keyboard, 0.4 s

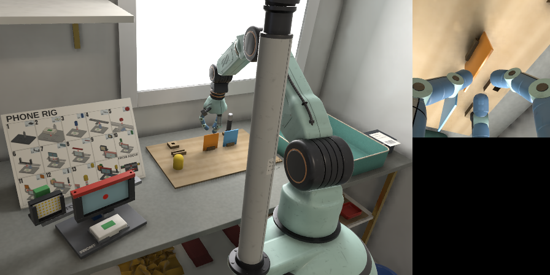R 80 657 1284, -4 99 12, -48 -12 87, 23, tips 0 -19 147, 17 10 146, -17 9 147. Base. Camera 772, 4 48 88, 100 -8 0

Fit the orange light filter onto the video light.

> f18
